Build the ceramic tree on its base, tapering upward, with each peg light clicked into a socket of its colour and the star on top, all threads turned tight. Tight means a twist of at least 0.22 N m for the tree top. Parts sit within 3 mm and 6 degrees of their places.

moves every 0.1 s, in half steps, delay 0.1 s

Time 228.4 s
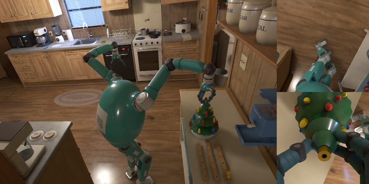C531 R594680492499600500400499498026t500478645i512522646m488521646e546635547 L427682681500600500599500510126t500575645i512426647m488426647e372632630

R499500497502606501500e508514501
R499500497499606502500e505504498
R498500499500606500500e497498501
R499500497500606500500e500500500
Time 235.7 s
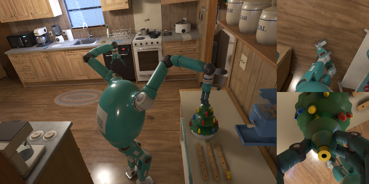C531 R593680492499600500423499436028t500478645i512523646m488522646e541627545 L427682681500600500599500510126t500575645i512426647m488426647e372632630

R501500498500604500500
R501500498502606501500
R501500498502606501500
R501500498499606502500e518528503
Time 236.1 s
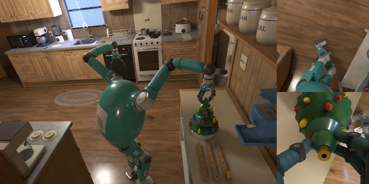C531 R594680492499600501400499499027t500478645i512523646m488522646e546635547 L427682681500600500599500510126t500575645i512426647m488426647e372632630

R501500498499604502500e510516502
R499500497500606500500e504508501
R498500499500606500500e499502502
R498500499500606500500e500500500
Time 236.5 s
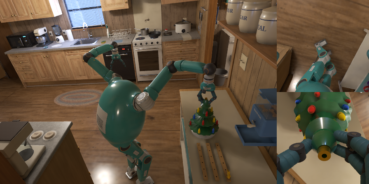C531 R594681492499600500428499570027t500478645i512523646m488522646e548638547 L427682681500600500599500510126t500575645i512426647m488426647e372632630

R498500499502606501500t500518493i500485495m500486495e497492497
R498500499502606501500t500517494i500486496m500487496e500500500
R498500499500606500500t500516494i500487496m500488496e500500500
R498500499500606500500t500518493i500485495m500486495e500506504
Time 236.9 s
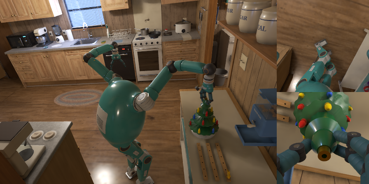C531 R594681492499600501499499600027t500478645i512523646m488522646e547637547 L427682681500600500599500510126t500575645i512426647m488426647e372632630

R497500501500604500500t500517494i500486496m500487496e498498499
R497500501501606503500t500516494i500487496m500488496e503502499
R497500501502606501500e500500500
R499500502500606500500t500518493i500485495m500486495e497498501
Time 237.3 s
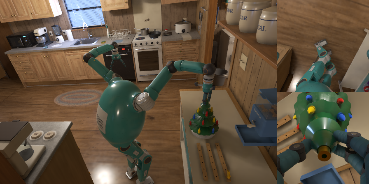C531 R593681492499600501569500572027t500478645i512523646m488522646e548638547 L427682681500600500599500510126t500575645i512426647m488426647e372632630

R499500502500606500500t500517494i500486496m500487496e495496502
R499500502500606500500t500516494i500487496m500488496e499502502
R499500502500606500500t500518493i500485495m500486495e500500500
R499500502500604500500t500517494i500486496m500487496
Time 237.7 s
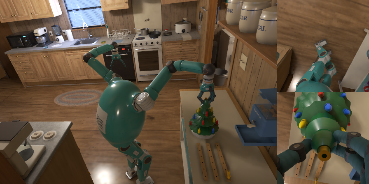C531 R593681492500600500600500501027t500478645i512522646m488521646e547638548 L427682681500600500599500510126t500575645i512426647m488426647e372632630

R501500503500606500500t500516494i500487496m500488496e511524504
R501500503499600502500
R501500503500562500500t500517494i500486496m500487496
Rt500516494i500487496m500488496
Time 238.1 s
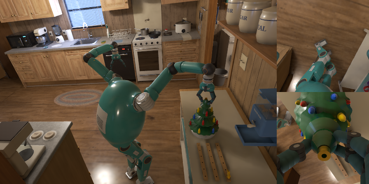C531 R593681492499600500574500432027t500478645i512522646m488521646e550643548 L427682681500600500599500510126t500575645i512426647m488426647e372632630

Rt500517494i500486496m500487496
Rt500519492i500484495m500485495
R500500500502500501500t500516494i500487496m500488496
R500500500502502501500t500505499i500496499m500496499
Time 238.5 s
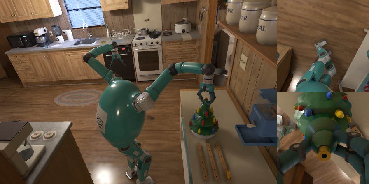C531 R593681492499600501572501431027t500478645i512523646m488521646e550643548 L427682681500600500599500510126t500575645i512426647m488426647e372632630

R502500501500504500500t500499500i500501500m500501500
R502500501500504500500t500498500i500502500m500502500
Rt500497500i500503500m500503500
R500502500500498500500t500496500i500504500m500504500
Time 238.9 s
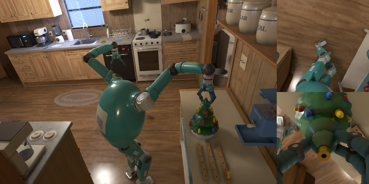C531 R593681492499600501571501430033t500475645i512525646m488524646e550643548 L427682681500600500599500510126t500575645i512426647m488426647e372632630

R500500500500488500500
R500500500500452500500m500503500
R498500499500416500500t500498500m500502500e485470499
R498500499498398499500i500501500m500502500
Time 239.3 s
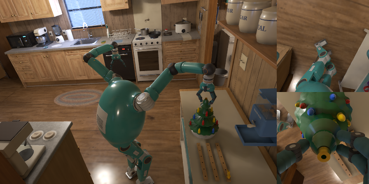C531 R593681492499600501591501458039t500471645i512528646m488528646e548640548 L427682681500600500599500510126t500575645i512426647m488426647e372632630

R500500500498394499500e481464495
R501502498500394500500
R501500498500394500500
R501500498500392500500e481462487
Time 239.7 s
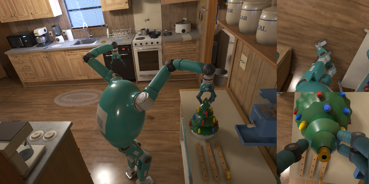C531 R593681492499600500590501543041t500470645i512529646m488529646e545633547 L427682681500600500599500510126t500575645i512426647m488426647e372632630

R501498498500392500500
R501498498500394500500e478460483
R500500500500394500500
R500500500501394498500e477460481
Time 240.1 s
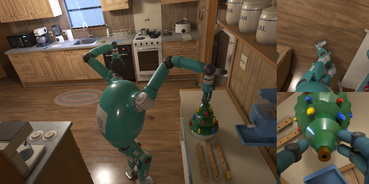C531 R593681492499600500532500595041t500470645i512529646m488529646e540624543 L427682681500600500599500510126t500575645i512426647m488426647e372632630

R503500499501396498500
R502500501500394500500
R502502501498394499500e490482488
R502500501499394497500e494496500
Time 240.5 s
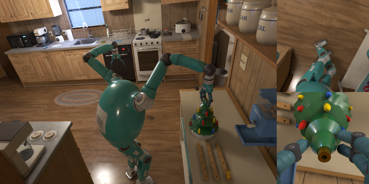C531 R593681492499600500464500593041t500470645i512529646m488529646e537618539 L427682681500600500599500510126t500575645i512426647m488426647e372631630

R500500500500394500500e499502502
R499498502500394500500e497496497
R502498501500394500500e497494497
R500500500500392500500e500500500
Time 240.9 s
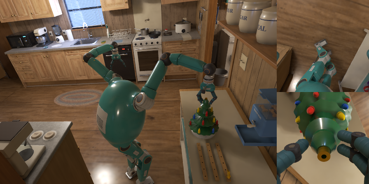C531 R594680492499600500405499531041t500470645i512529646m488529646e536617538 L427682681500600500599500510126t500575645i512426647m488426647e372632630

R499500502500394500500e499500502
R501500503500394500500e497500501
R499498502500394500500e497500501
R499502502500394500500e500504504
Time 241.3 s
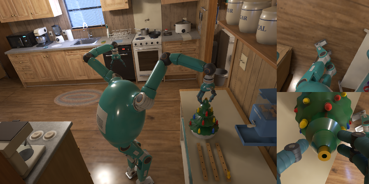C531 R594681492499600500407499463041t500470645i512529646m488529646e536618539 L427682681500600500599500510126t500575645i512426647m488426647e372632630

R499498502501392498500e497498501
R497500501500394500500e499496497
R497500501500394500500e499502502
R500500500500394500500e499502504
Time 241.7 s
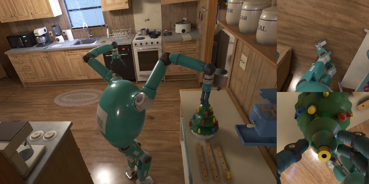C531 R593680492499600500462500408041t500470645i512529646m488529646e536617539 L427682681500600500599500510126t500575645i512426647m488426647e372632630

R500500500500400500500e498498499
R498498499500436500500
hold
hold
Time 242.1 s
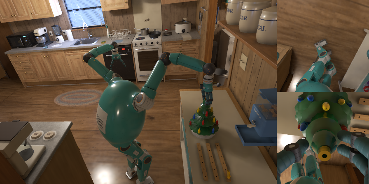C531 R593680492499600500509500400041t500470645i512529646m488529646e535617539 L427682681500600500599500510126t500575645i512426647m488426647e372632630

R500502500500500500500
hold
hold
R500498500500502500500t500503500i500496500m500496500
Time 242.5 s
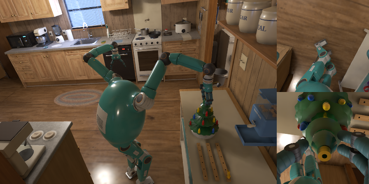C531 R593681492499600500509500400041t500470645i512529646m488529646e535617539 L427682681500600500599500510126t500575645i512426647m488426647e372632630

R502498501500504500500t500504500
R502500501500506500500t500504500i500495500m500496500
Rt500504500i500496500m500496500
R500500500500504500500t500504500i500496500m500496500
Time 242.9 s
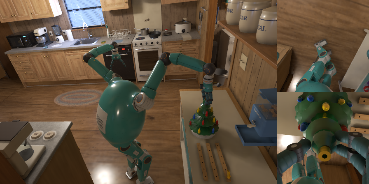C531 R593680492499600500506500400032t500475645i512524646m488524646e536617539 L427682681500600500599500510126t500575645i512426647m488426647e372632630

R500500500500512500500t500504500i500500501m500496500
R500500500500546500500t500499500i500499500m500500501
R500502500500584500500t500508497i500493498m500494498
R502502501500602500500t500517494i500485495m500486496
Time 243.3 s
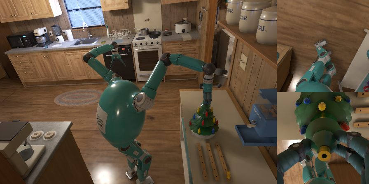C531 R593680492499600500472500404030t500477645i512523647m488523647e538621541 L427682681500600500599500510126t500575645i512426647m488426647e372632630

R502500501500606500500t500520492i500483494m500484494
R500500500500606500500t500515495i500487496m500488497
R500500500500606500500t500516494i500486495m500487496
R500500500502604501500t500517494i500485495
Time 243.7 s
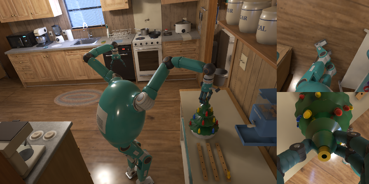C531 R594681492499600500408499460027t500478645i512522646m488522646e543630546 L427682681500600500599500510126t500575645i512426647m488426647e372632630

R500500500502606501500e518532509
R500500500500608500500t500519493i500484495m500486495
R500500500499606502500t500520492i500483494m500485495
R500500500499604502500t500521492m500484495e509518503
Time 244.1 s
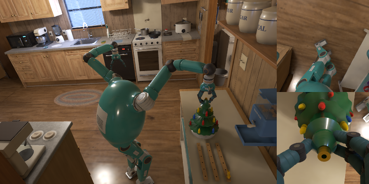C531 R594681492499600500407499538026t500478645i512522646m488521646e547637547 L427682681500600500599500510126t500575645i512426647m488426647e372632630

R500500500500606500500t500522491i500482494m500484494e502504501
R500500500500606500500t500523490i500481493m500483494e500500500
R500500500502606501500e502504501
R500500500502606501500e501500498
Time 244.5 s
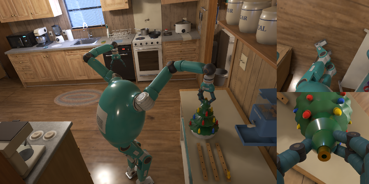C531 R594681492499600501461499592026t500478645i512522646m488521646e548638547 L427682681500600500599500510126t500575645i512426647m488426647e372631630

R500500500500606500500e500500500
R500500500500606500500e496494500
R500500500500606500500e500500500
R500500500500606500500e497498501
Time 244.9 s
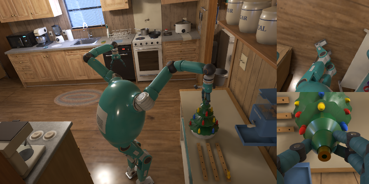C531 R593681492500600501529500596026t500478645i512522646m488521646e547638547 L427682681500600500599500510126t500575645i512426647m488426647e372631630

R499500502500606500500e502504501
R499500502502608501500e497498501
R499500502502608501500e502504501
R499500502500608500500e497498501
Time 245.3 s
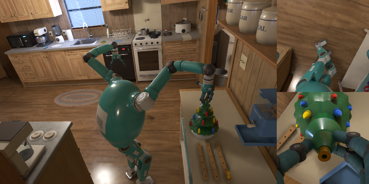C531 R593681492500600501588500547026t500478645i512522646m488521646e547638547 L427682680500600500599500510126t500575645i512426647m488426647e372631630

R499500502499604502500e501506503
R502500501500592500500e500500500
R502500501500572500500e497498501
R500500500500552500500
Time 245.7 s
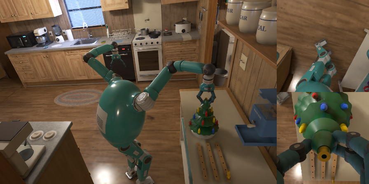C531 R593681492499600500599501484026t500478645i512522646m488521646e547638548 L427682681500600500599500510126t500575645i512426647m488426647e372632630

R500500500500536500500
R502500501500522500500
hold
hold
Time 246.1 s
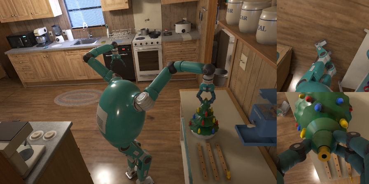C531 R593681492499600500595501468027t500478645i512522646m488521646e548639548 L427682681500600500599500510126t500575645i512426647m488426647e372632630

Rt500518493i500485495m500487496
R500498500t500506498i500495499m500495499
R500496500t500499500i500501500m500501500
R500494500t500498500i500502500m500502500
R499480502t500498500i500503500m500503500
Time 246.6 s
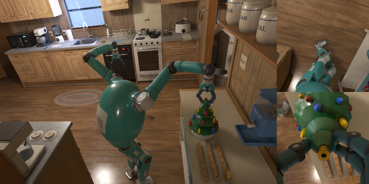C531 R593680492499600500594501467032t500475645i512524647m488524647e548639548 L427682681500600500599500510126t500575645i512426647m488426647e372632630

R499466497t500497500i500503500m500504500e493476489
R500462477500498500500
R503472452500494500500t500498500i500502500m500503500
R506504427500494500500t500498500i500502500
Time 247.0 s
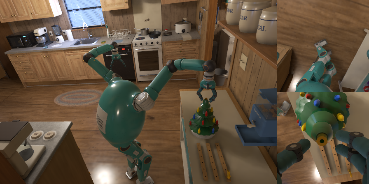C531 R593673485500600500595500470038t500472645i512527647m488527647e549634543 L427682681500600500599500510126t500575645i512426647m488426647e372632630

R505536412500494500500
R504552408500494500500
R505554406500494500500e538506439
R505554406500494500500
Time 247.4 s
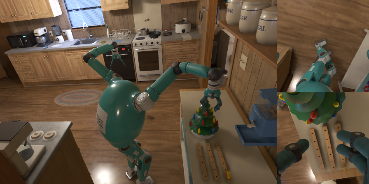C531 R595684465499600501597501474040t500471645i512528647m488528647e557635530 L427682681500600500599500510126t500575645i512426647m488426647e372632630

R504552408500494500500
R504552408498494499500
R504552408498494499500
R505554406
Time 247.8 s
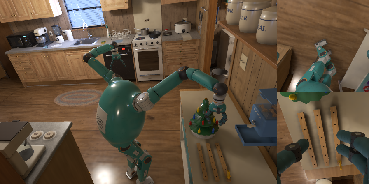C531 R596696445499600501598501478040t500471645i512528647m488528647e565639514 L427682681500600500599500510126t500575645i512426647m488426647e372632630

R504552408498496499500e520516418
R504552408501494498500e515520414
R504552408501494498500e511526412
R505554406498494499500
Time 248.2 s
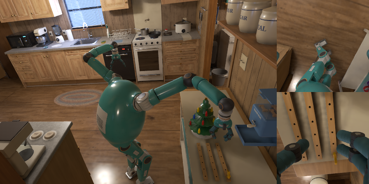C531 R597706427499600501598501481040t500471645i512528647m488528647e569644495 L427682681500600500599500510126t500575645i512426647m488426647e372632630

R507550407498494499500
R504552408498494499500
R504554408500494500500
R505552419501494498500
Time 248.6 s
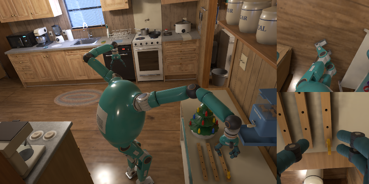C531 R598717407499600501599501486040t500471645i512528647m488528647e568653474 L427682681500600500599500510126t500575645i512426647m488426647e372632630

R504548431499496497500
R503540458
R500530483
R501516498
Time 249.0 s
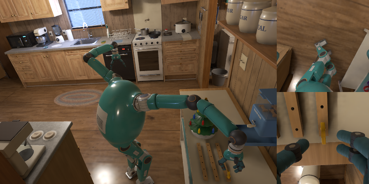C531 R599727397500600501599501488040t500471645i512528647m488528647e565660462 L427682681500600500599500510126t500575645i512426647m488426647e372632630

hold
R500500500
hold
R500502500t500503500i500496500m500496500
R500516500500498500500t500504500i500495500m500495500
R500530500500496500500t500504500i500495500m500495500
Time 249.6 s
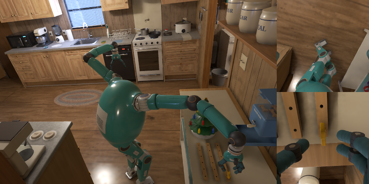C531 R599728397500600501599500488035t500473645i512525647m488525647e565661462 L427682681500600500599500510126t500575645i512426647m488426647e372632630

R500534500t500504500i500495500m500495500
R502530501500498500500t500504500i500495500m500495500
R501520503t500504500i500495500m500495500
R499512502t500504500i500495500m500495500
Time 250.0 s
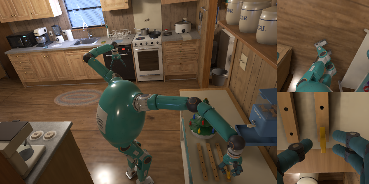C531 R599734397500600501599500490026t500478645i512520647m488520647e566663462 L427682681500600500599500510126t500575645i512426647m488426647e372632630

Rt500504501i500495500m500495500
Rt500504501i500495500m500495500
Rt500504500i500495500m500495500
Rt500506500i500495500m500495500
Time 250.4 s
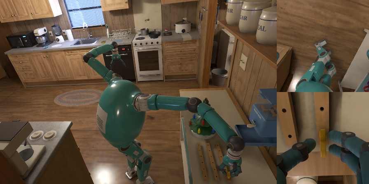C531 R599735397500600501599500490014t500483646i512514647m488514647e566664462 L427682681500600500599500510126t500575645i512426647m488426647e372632630

Rt500506500i500495500m500495500
Rt500505500i500495500m500495500
Rt500506500i500495500m500494500
Rt500505498i500497498m500497498
